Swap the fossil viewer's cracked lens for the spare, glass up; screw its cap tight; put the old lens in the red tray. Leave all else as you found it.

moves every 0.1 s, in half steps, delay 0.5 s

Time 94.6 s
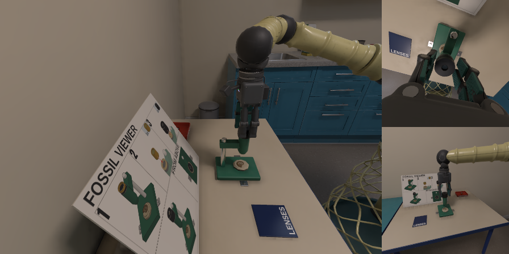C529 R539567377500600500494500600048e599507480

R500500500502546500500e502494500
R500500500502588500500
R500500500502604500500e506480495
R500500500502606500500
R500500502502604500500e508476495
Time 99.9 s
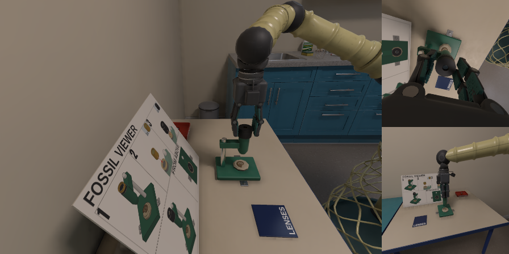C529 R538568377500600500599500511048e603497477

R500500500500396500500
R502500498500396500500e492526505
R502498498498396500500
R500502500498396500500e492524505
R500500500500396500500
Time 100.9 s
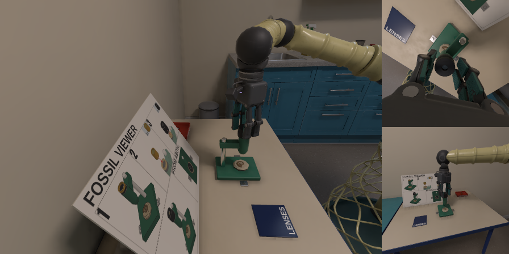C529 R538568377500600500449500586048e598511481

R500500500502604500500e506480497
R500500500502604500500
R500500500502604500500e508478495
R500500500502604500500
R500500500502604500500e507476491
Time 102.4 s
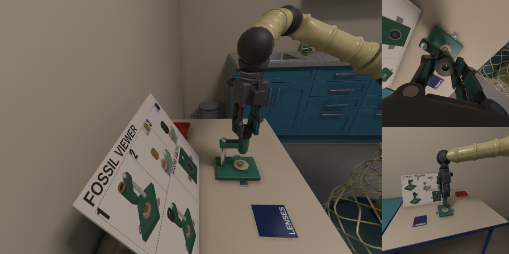C529 R539568377499600500599501515039e602499478

R498500500500604498500
R498500500500604498500e514468482
R498500502500606500500e514468480
R498500502502610500500
R498500502502608500500e519462472
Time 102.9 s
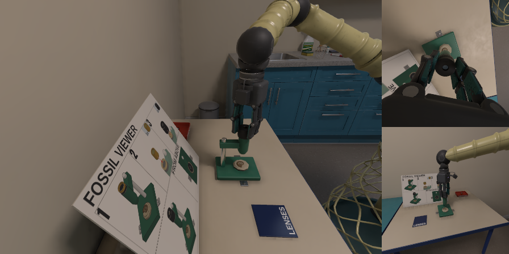C529 R539568377500600500559500419039e606488473

R498500502502608500500
R498500502502610500500e522462463
R498500502502598500510
R498502502502558500509
R498502502502524498500
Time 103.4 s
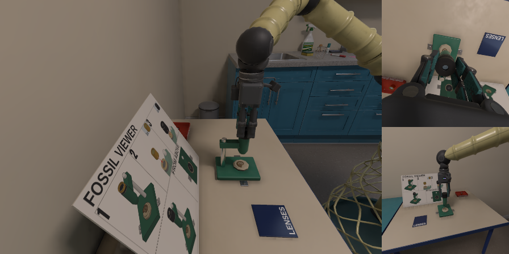C529 R539568376500600499461499408039e611478467

hold
R502500498502502500500
R502500498
hold
hold
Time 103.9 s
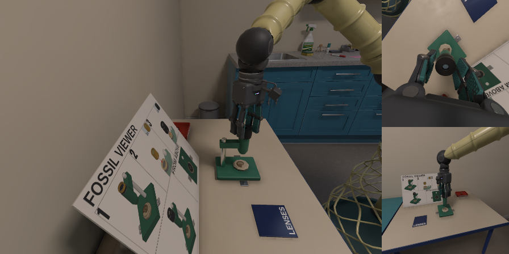C529 R538568377500600499411500454048e615471460

hold
hold
hold
R500500500500456500500e486520524
R500500500498412500500
R500500502498400500500e478538537
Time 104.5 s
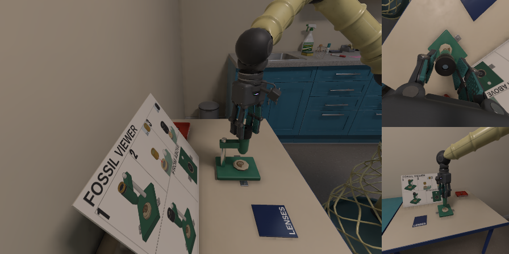C529 R538568377500600500411500455048e615471459

R502500500500400500500
R502498498500398500500e481538528
R500500498498398500500
R498502500498400500500e482536524
R500500500500400500500
R502500498500400500500e484536520
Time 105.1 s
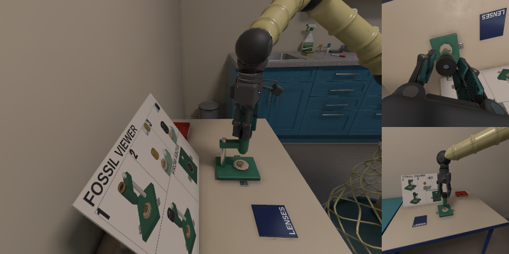C529 R538568377500600500461500408048e611478467

R502498498498398500500
R500500500498398500500e486534518
R500500498498400500500
R502500500500398500500e487532513
R500500500500398502500
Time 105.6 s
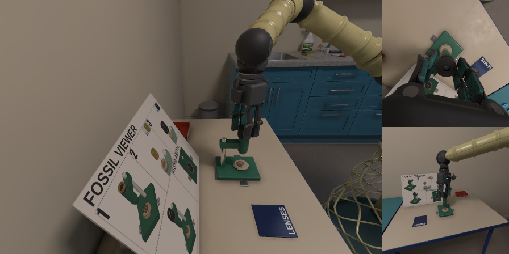C529 R538568377500600500555500416048e606488473

R500500500500398502500e489532511
R502500498498400500500
R500500500500400500500e491528509
R500498500500398500500
R502500500500398500500e491528507
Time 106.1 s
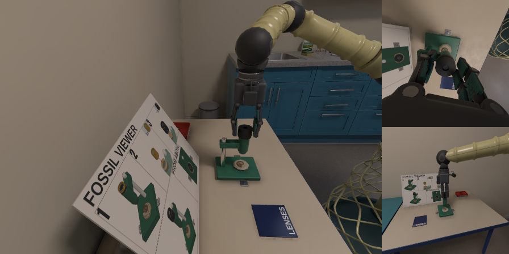C529 R538568377500600500600500499048e603497477

R500500498498400500500
R500502500498398500500e490528505
R500500500500400500500
R502500498500400500500e494522505
R502498498500404500480
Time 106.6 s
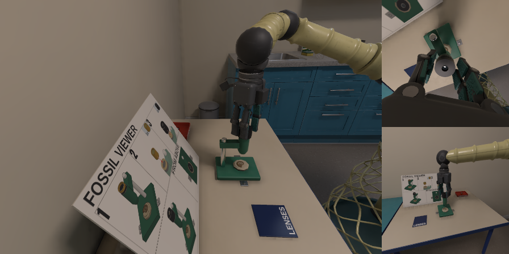C529 R538568377500600500558500582048e600504479

R500500500500436500500
R500500500500478500500
R500500500500534500500e500500502
R500500500500580500500
R500500500500598500500e506480497
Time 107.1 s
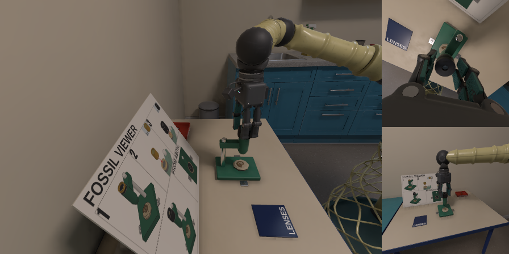C529 R538568377500600500467500594048e598510480

R500500500502600500500
R500500500502600500500e508478495
R500500500502602500500
R500500500502602500500e507476493
R500500500502602500500
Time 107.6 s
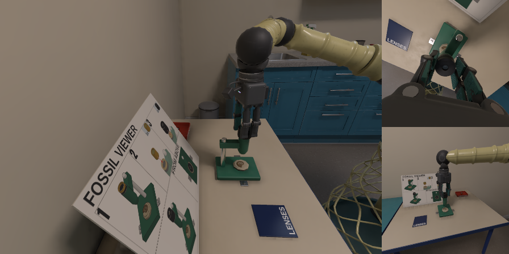C529 R539568377500600500504500600039e599508480

R500500500502604498500e509474489
R500500500502606498500e509474489
R500500500502606498500e509472487
R500500500502606498500
R500500500502606496500e510470483
